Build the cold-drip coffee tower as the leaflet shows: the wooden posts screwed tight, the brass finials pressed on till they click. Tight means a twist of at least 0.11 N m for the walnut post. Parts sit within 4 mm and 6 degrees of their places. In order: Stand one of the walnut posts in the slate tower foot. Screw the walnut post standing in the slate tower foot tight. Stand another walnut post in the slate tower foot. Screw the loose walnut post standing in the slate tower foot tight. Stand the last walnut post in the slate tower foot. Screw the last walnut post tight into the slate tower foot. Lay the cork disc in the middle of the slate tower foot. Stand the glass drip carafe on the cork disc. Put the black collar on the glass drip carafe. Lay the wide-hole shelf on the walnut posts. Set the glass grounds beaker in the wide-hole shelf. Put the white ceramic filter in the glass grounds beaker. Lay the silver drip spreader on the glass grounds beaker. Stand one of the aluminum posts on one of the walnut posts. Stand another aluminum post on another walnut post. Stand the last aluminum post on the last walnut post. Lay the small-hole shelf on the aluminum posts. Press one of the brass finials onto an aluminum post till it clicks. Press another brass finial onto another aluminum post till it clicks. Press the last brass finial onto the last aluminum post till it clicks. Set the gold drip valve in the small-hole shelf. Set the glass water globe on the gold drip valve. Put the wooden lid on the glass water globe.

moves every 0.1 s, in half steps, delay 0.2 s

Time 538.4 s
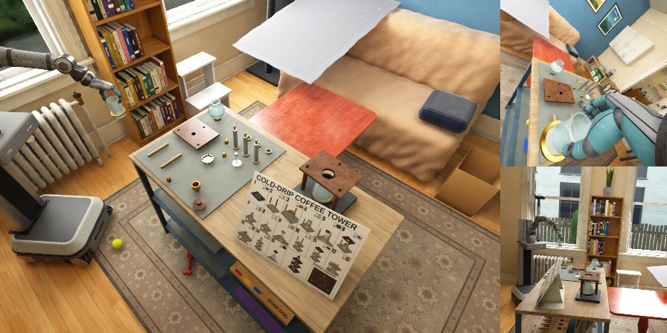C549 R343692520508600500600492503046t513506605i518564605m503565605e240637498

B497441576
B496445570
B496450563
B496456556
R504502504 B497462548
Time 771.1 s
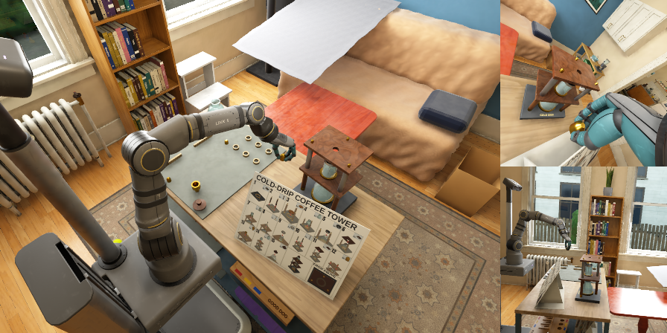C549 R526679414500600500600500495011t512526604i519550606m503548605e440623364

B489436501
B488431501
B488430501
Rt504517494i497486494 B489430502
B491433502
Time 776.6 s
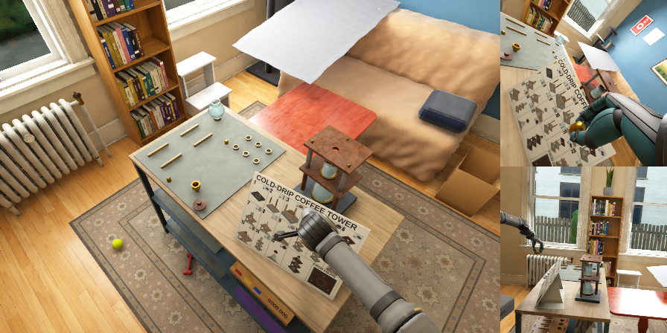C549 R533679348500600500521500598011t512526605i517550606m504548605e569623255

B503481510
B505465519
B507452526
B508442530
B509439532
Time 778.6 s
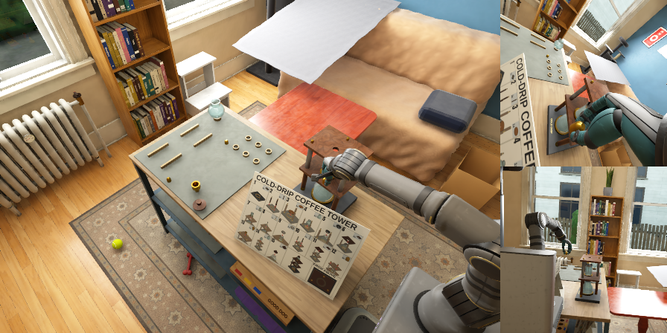C549 R556679394500600500504500600011t512526605i517550606m504548605e607623307

hold
hold
hold
hold
R509498516
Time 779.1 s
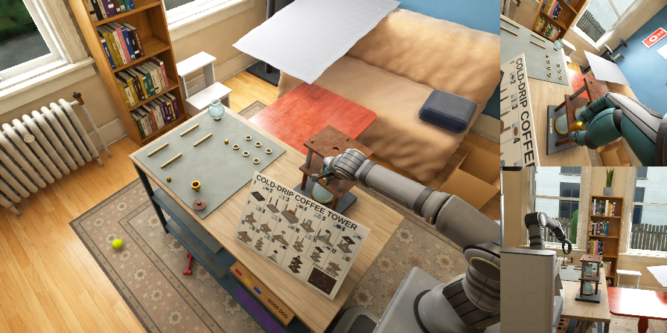C549 R555679393500600500504500600011t512526605i517550606m504548605e607623307

R520492535500498500500
R535482562500496500500
R546476582500494500500
R557472599500494500500
R562474611500492500500
R566476618
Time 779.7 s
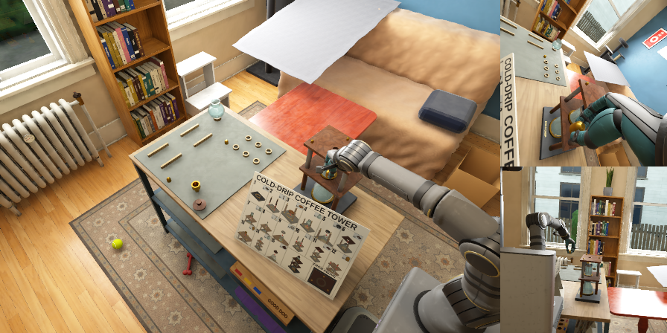C549 R560676403500600500502500600011t512526605i517550606m504548605e605624312

R568480620502492500500
R570484622
R570488622502492502500
R570498622500492502500
R566512618500490502500
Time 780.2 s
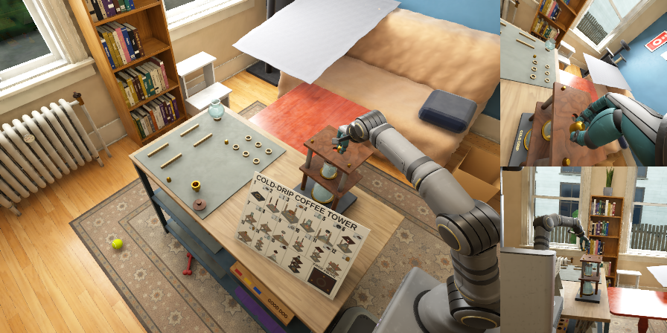C549 R573671425501600500497500600011t512526605i517550606m504548605e601629327

R555534601502490500500
R542552576502492500500
R524556547502494500500
R513548523
R504532508
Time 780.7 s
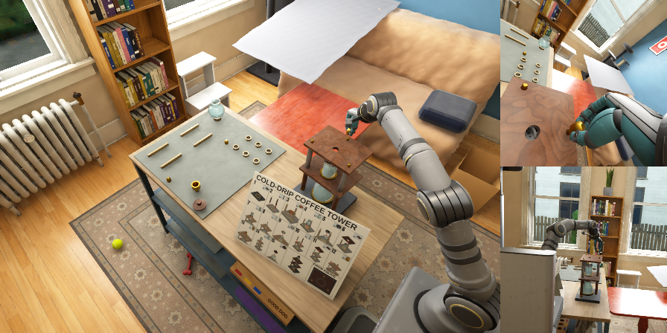C549 R584675446501600500491500600011t512526605i517550606m504548605e603638344

hold
R500506500
hold
hold
hold
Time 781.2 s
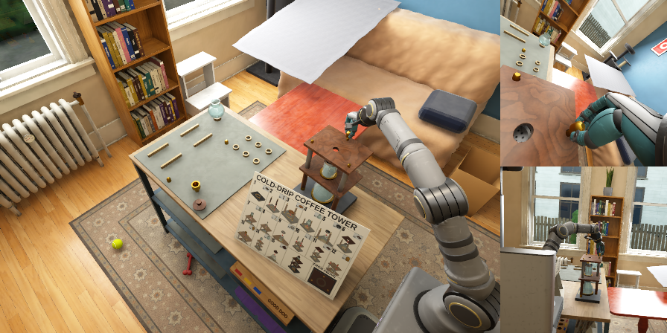C549 R585680448500600500490500600011t512526605i517550606m504548605e603638345

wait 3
R500504500
R500508498
R500514498
R500516498
R500518498
R500516500
R500518500
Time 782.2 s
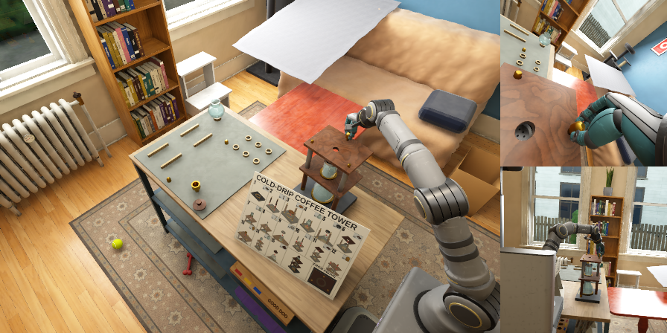C549 R585682447500600500490500600011t512526605i517550606m504548605e603638344

R500518500
R500518500
R500516500
R500514500
hold
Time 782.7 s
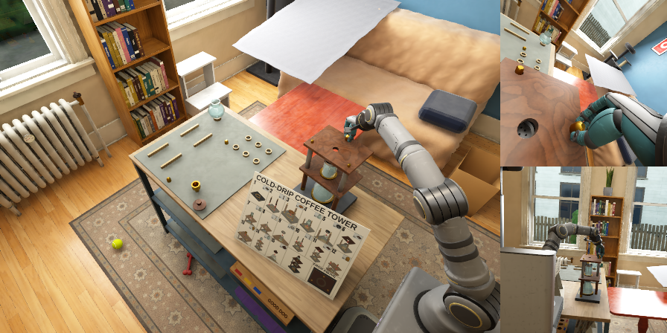C549 R586684447500600500490500600011t512526605i517550606m504548605e603638344

hold
Rt503518494
hold
hold
R500504502500500500500
hold
hold
R500504500
R500502500
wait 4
Rt502510497i500494498m500498499
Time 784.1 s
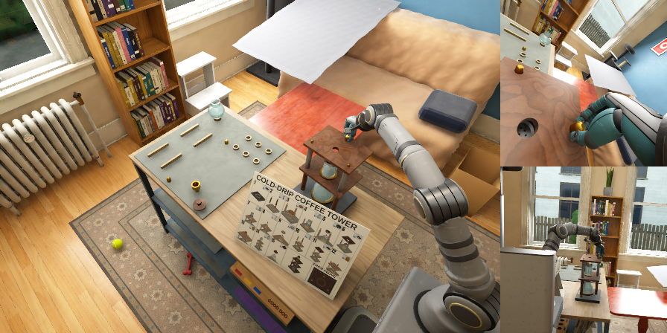C549 R586685447500600501490499600013t512524605i517551606m503548605e603638344

Rt499500500i500499500m500499500
Rt500499500i500501500m500501500
Rt500499500i500502500m500502500
Rt500499500i500502500m500503500
Rt500498500i500503500m500503500
Rt501493499i500508500m500510500
Rt501489499i500512499m500514500
Rt501491499m500513500
Rt500495500
Rt500499500m500503500
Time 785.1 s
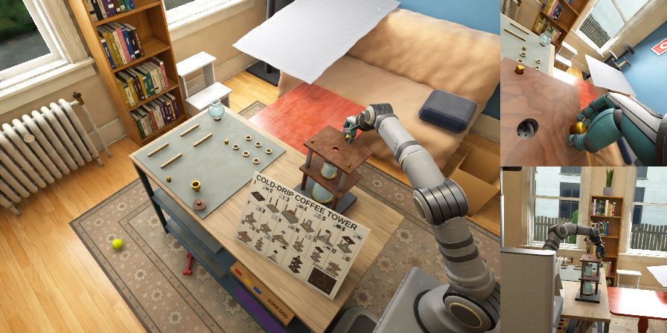C549 R585685448500600501490499600033t513515605i517562605m503561605e603638344

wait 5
R500506500
R500508500
R500510498498500500500
R500506498
R500494498
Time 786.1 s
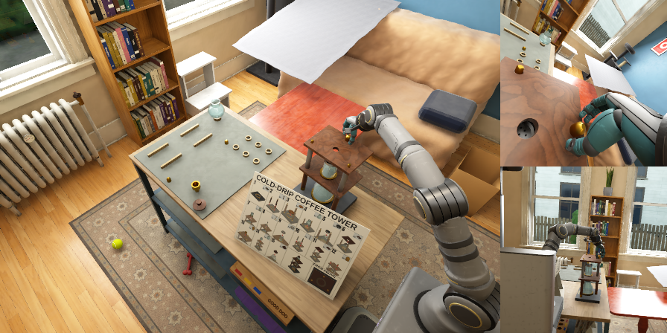C549 R586685448500600501490500600040t513513604i517565605m503566605e603638344

R500474500
R494450496500496500500
R487428487502492500500
R468424468502484500500
R443430445504474500500
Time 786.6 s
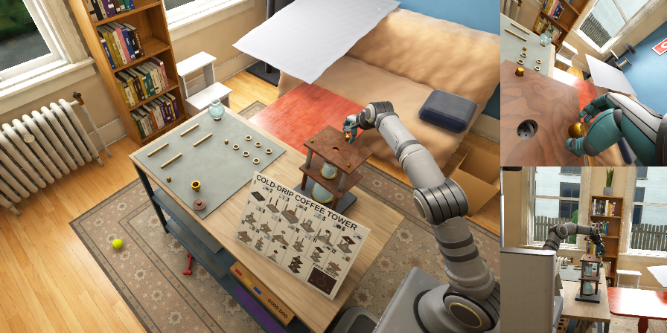C549 R585681447500600500489500599040t513513604i517565605m503566605e603638344

R418446424504468502500
R403470409504468502500
R395490403502472502500
R395504403500476500500
R393508402500478500500
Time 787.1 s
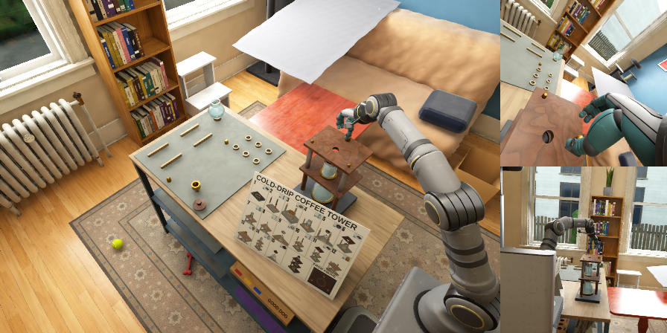C549 R572669435499600503472497596040t513513604i517565605m503566605e604630333

R393510402502478500500
R393512402502478502500
R393512404502478502500
R393512406500478502500
R391512406500476502500
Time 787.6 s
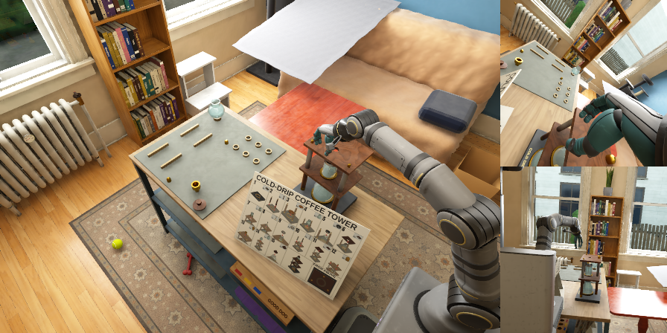C549 R551670415498600504458496591040t513513604i517565605m503566605e604626322

R394512410502476500500
R404512419502476502500
R419510434502480502500
R442508453500484502500
R463506470
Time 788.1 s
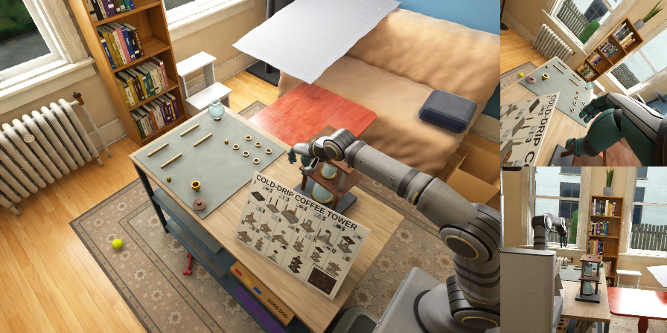C549 R530672398497600505444494583040t513513604i517565605m503566605e601626318

R481504485500494500500
hold
hold
R502502502
hold
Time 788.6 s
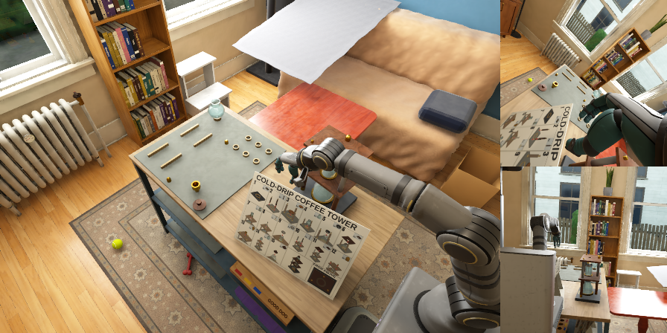C549 R523672392496600505439494579040t513513604i517565605m503566605e600627317

hold
hold
R502502502
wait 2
B500503499
B498514497
R500502500 B496529493
B495543490
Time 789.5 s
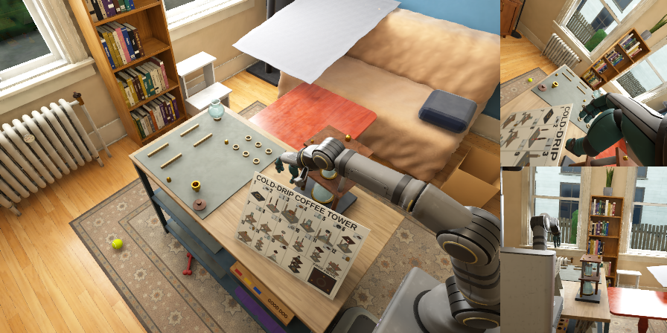C549 R523672392496600505439494579040t513513604i517565605m503566605e599627316

B494554487
B493561485
B492564484
B493562485
B494556487
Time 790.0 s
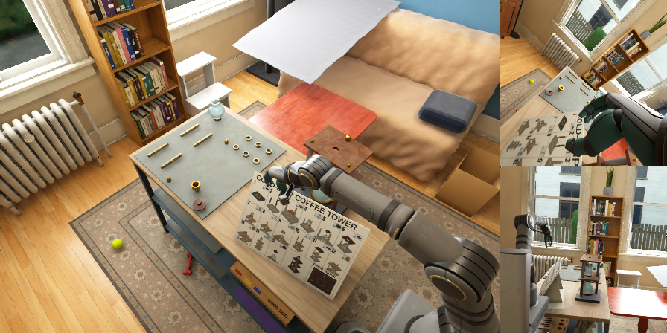C549 R511672375497600505443494582040t513513604i517565605m503566605e584627296

B495546489
B496532492
B498516496
B499506496
B499505491
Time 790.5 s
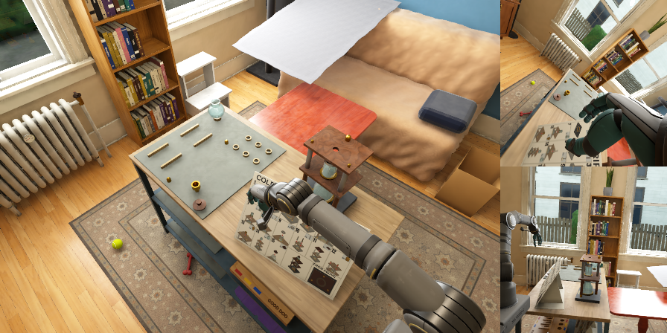C549 R502672363497600505446494584040t513513604i517565605m503566605e572627282

B499510483
B499515475
B498520467
B498525459
B498529452
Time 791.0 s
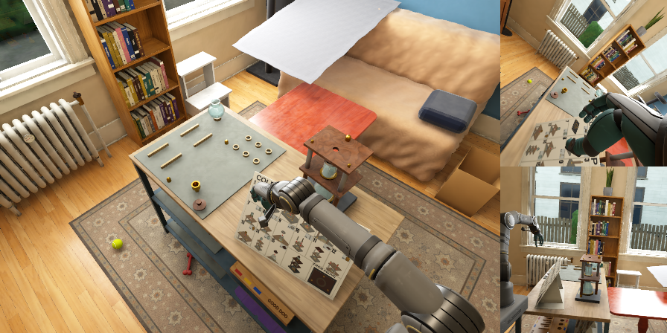C549 R506672366497600505451494587040t513513604i517565605m503566605e570627280

B498534445
B497538439
B497541432
B497544427
B498547422
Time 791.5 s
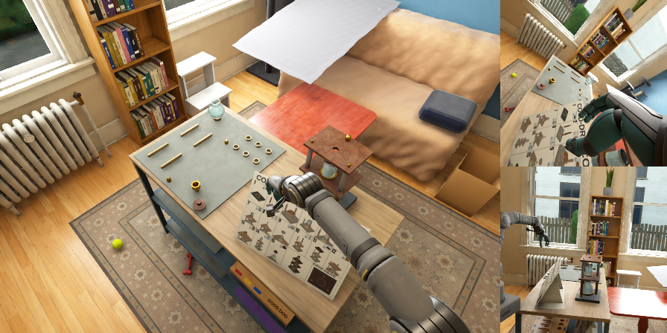C549 R516672372498600506469494595040t513513604i517565605m503566605e563627275

B498550419
B498552415
B498554412
B498555410
B498555409
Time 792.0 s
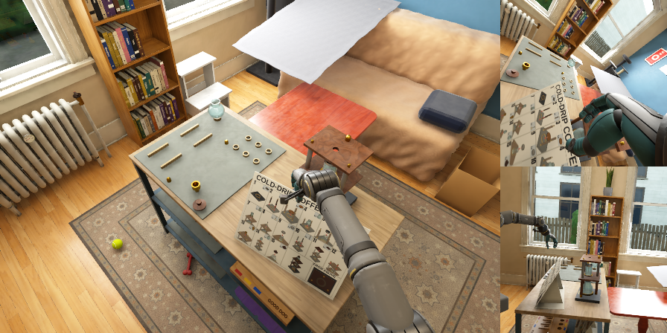C549 R534672377500600506498494600040t513513604i517565605m503566605e552627272

B498555409
B498556409
B498555411
B498554412
B498551415
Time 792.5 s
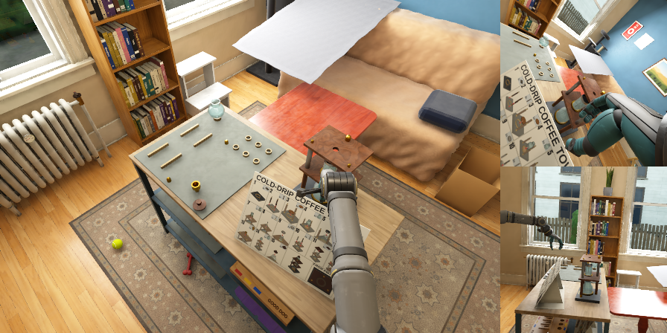C549 R553671376502600506529493596040t513513604i517565605m503566605e538627273

B497550418
B497547423
B497545427
B498541432
B498538438
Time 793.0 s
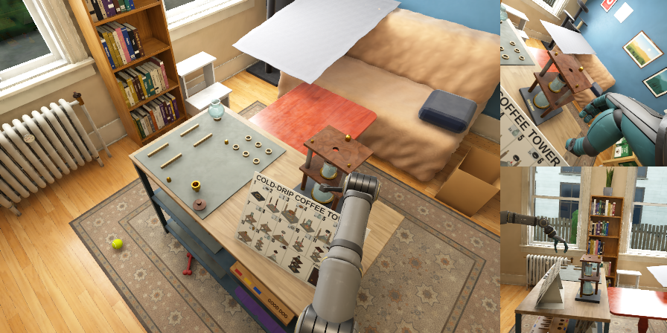C549 R571672371503600505554494584040t513513604i517565605m503566605e528628276

B498534445
B498530451
B498525459
B499520467
B499515475
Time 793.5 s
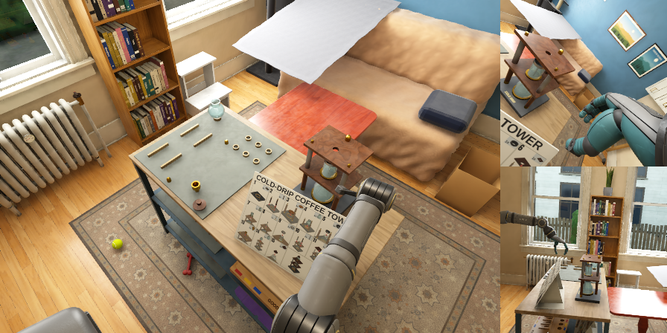C549 R582671363504600505569493572040t513513604i517565605m503566605e521628281

B499511482
B499506490
R508498502 B500505496
B501509499
R508500506 B501519498
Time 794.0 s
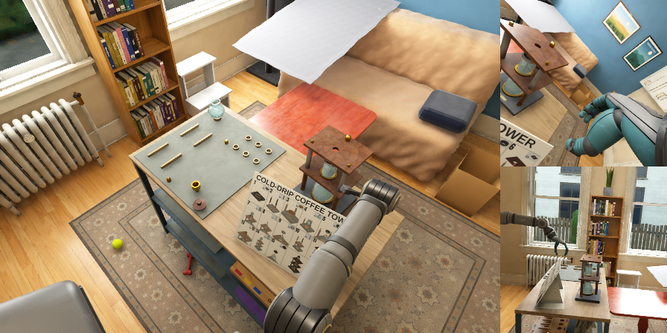C549 R584672363504600504573494568040t513513604i517565605m503566605e519629284

B502530497
B503541496
R502500508 B504549495
B505557494
B505563493
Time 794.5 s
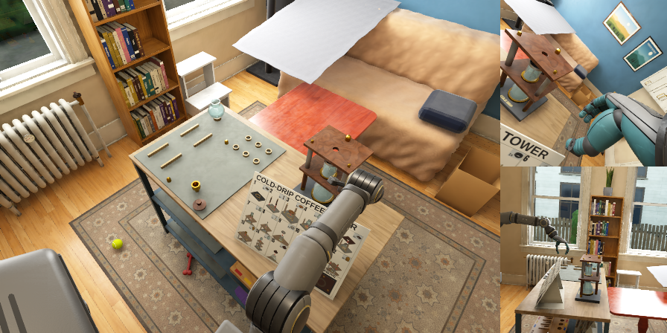C549 R574672373504600504574494567040t513513604i517565605m503566605e508629295

B506568492
B506572491
B506574491
B506574492
B506573492
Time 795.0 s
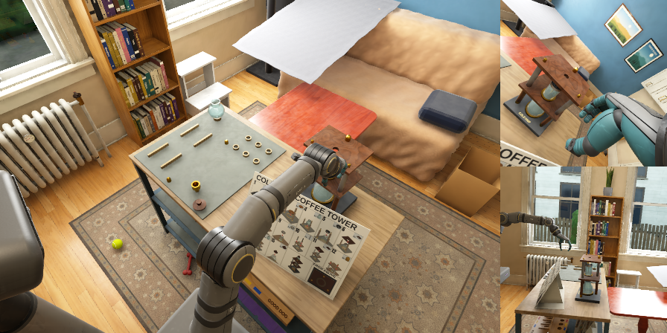C549 R552672394504600504576494565040t513513604i517565605m503566605e484629317

B506570492
B505566492
B505560493
B504554494
B504545495
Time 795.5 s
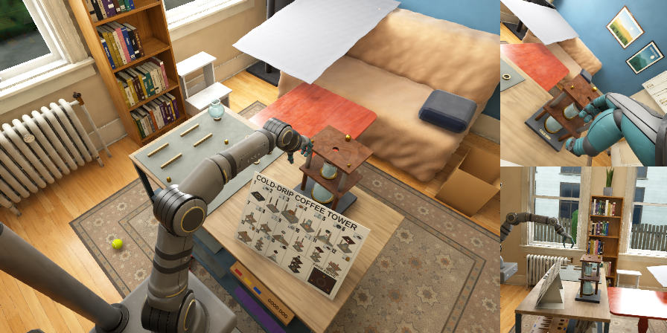C549 R531672415505600504577494563040t513513604i517565605m503566605e461629341

B503536496
B502526497
B501515498
B501508499
B505513500
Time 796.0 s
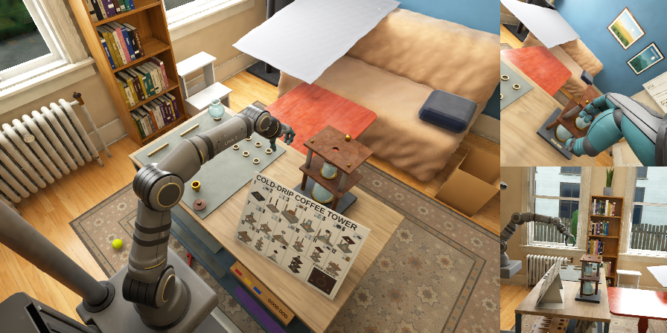C549 R521672426505600504578494562040t513513604i517565605m503566605e450629352

B510528500
B514542499
B516550498
B517549498
B514542499
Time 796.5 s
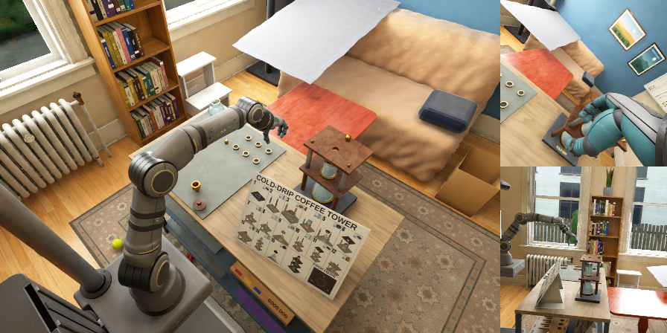C549 R513673439505600504578494562040t513513604i517565605m503566605e442629366

B509527499
hold
hold
hold
hold
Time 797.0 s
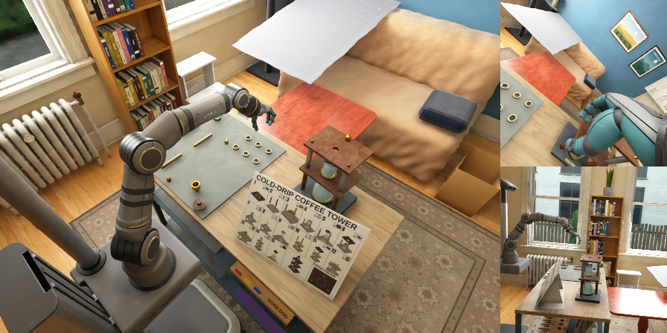C549 R508672450505600504578494562040t513513604i517565605m503566605e436629376

hold
hold
hold
R506504504
R506514504e483492471
R506528504e483506471
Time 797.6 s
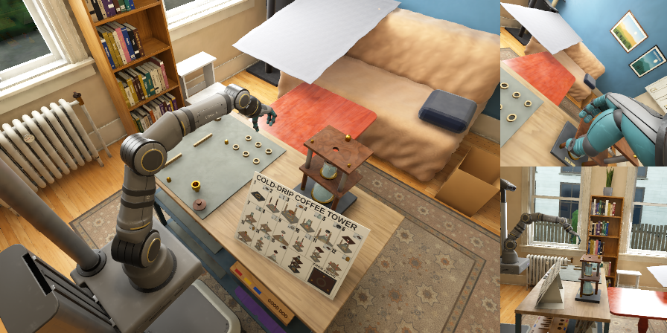C549 R508672450505600504578494562040t513513604i517565605m503566605e436629376

R506546502e483522471
R506560502e481532473
R506568502e481536473
R506564504e481538473
R506560504e483538473
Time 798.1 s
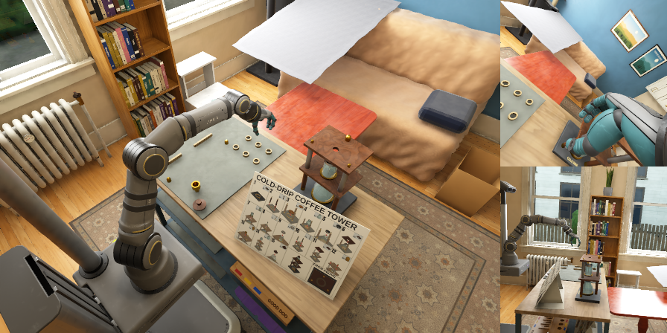C549 R508680450505600504578494562040t513513604i517565605m503566605e436636376

R506556504e483538473
R506554504e483538473
R506554502e483538473
R506556502e483538473
R504558502e483538473
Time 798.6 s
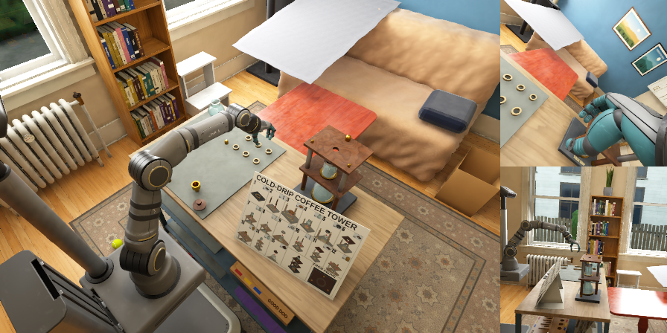C549 R508692450505600504578494562040t513513604i517565605m503566605e436648376

R504554504e483538473
R504544504e485538473
R506528504e485524473
hold
hold
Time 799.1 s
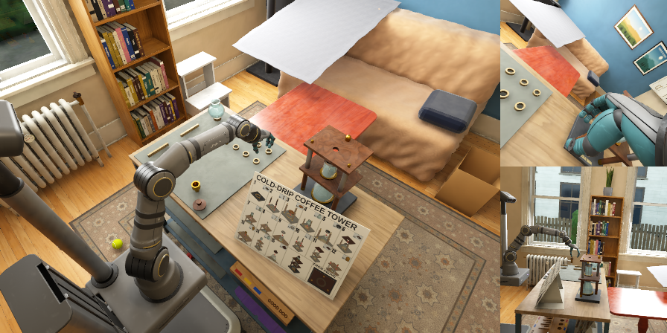C549 R508702450505600504578494562040t513513604i517565605m503566605e436658376

hold
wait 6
R506500506
hold
hold
R506502504
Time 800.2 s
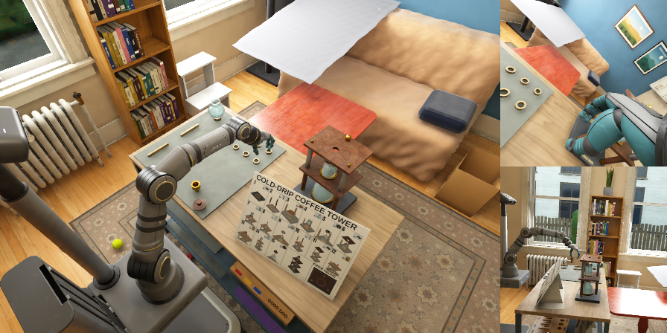C549 R508703450505600504578494562040t513513604i517565605m503566605e436660376

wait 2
B503501499
B514504496
B527507492
B534509491
B530506492
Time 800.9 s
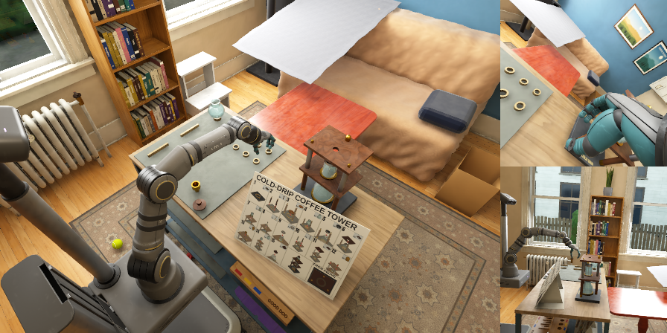C549 R510703452505600504579494561040t513513604i517565605m503566605e438660380

hold
hold
R495498490
hold
hold
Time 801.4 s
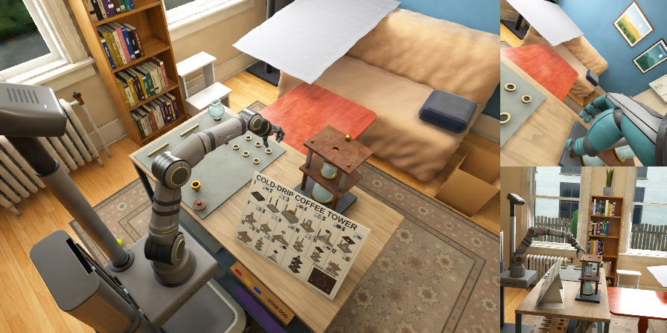C549 R517702459505600504580494560040t513513604i517565605m503566605e441657383

hold
hold
hold
hold
R489512511500496500500
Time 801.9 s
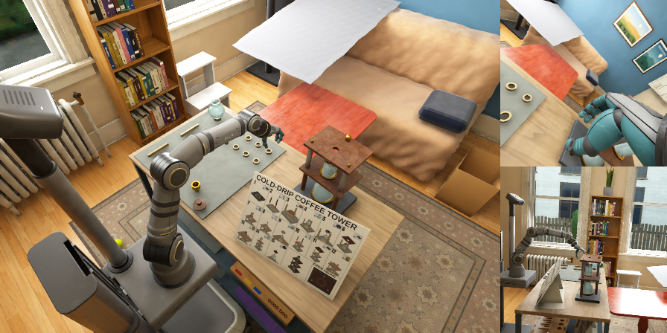C549 R517703459505600504580494560040t513513604i517565605m503566605e440657383

R479524527500494500500
R459540548500488500500
R445554565502484498500
R432564581502480498500
R425572588502476498500
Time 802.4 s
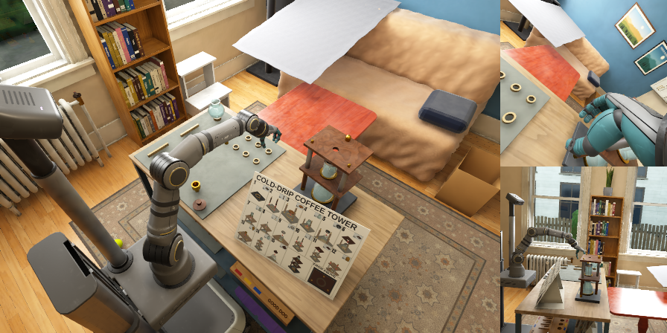C549 R513706463505600504578494563040t513513604i517565605m503566605e440658385

R423576592502476498500
R423576592502476498500
R421574592504476498500
R419574594504476498500
R421574594504476498500
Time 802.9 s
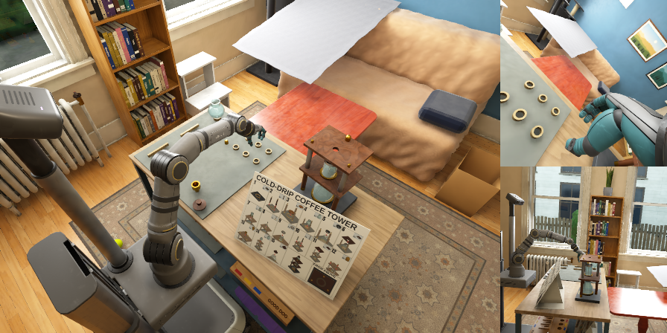C549 R498720481506600505567492574040t513513604i517565605m503566605e438663393

R419576594502476500500
R421576592502476500500
R421576592504476500500
R421576592504476498500
R423574590504476498500
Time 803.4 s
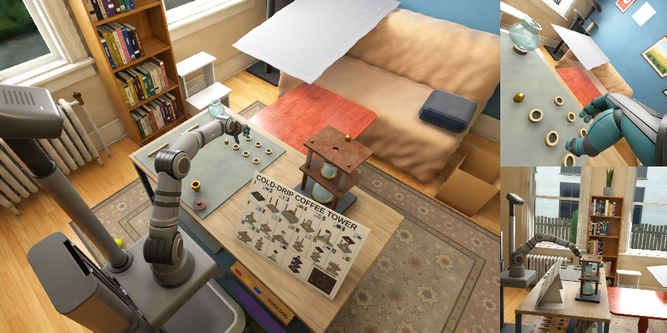C549 R482734500505600507554491584040t513513604i517565605m503566605e436674404

R428568584504478498500
R438560573504480500500
R453546556504486500500
R468532538502490500500
R483518521502494500500
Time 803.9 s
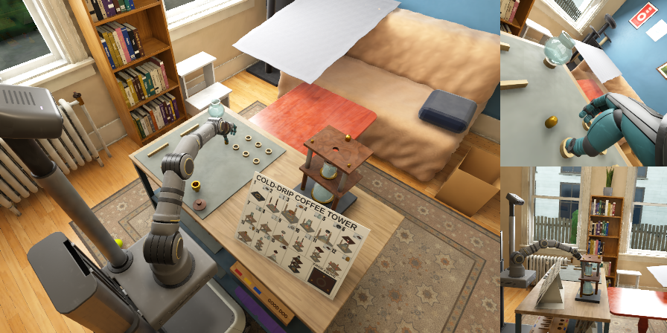C549 R468748517505599510540489591040t513513604i517565605m503566605e436689414

hold
R500504502
hold
hold
hold
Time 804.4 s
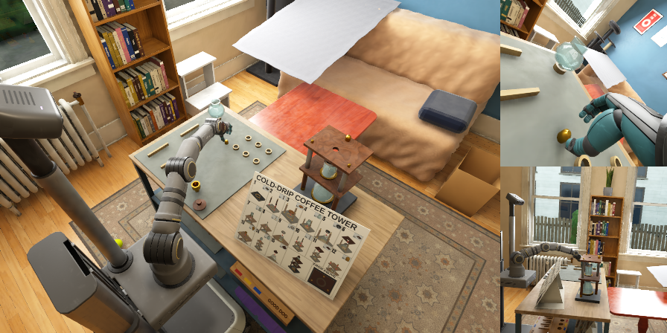C549 R465751521504599511537488592040t513513604i517565605m503566605e436693416

hold
hold
hold
R500500498
R498500498
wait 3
R502514498
R502528498
R502542498
